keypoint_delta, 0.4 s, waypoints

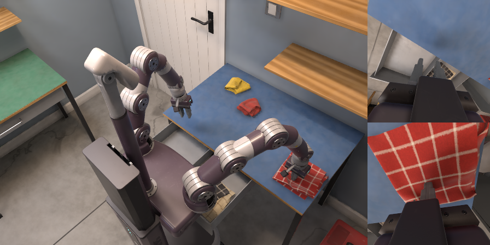R 397 1291 725, 3 100 3, 70 0 -71, 0. L -96 1172 1047, 14 99 -3, 93 -14 -35, 30. Base. Camera 2066, -7 76 65, 100 9 0

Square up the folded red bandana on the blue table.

R493501503498500500498500500 L500500500 B500500500
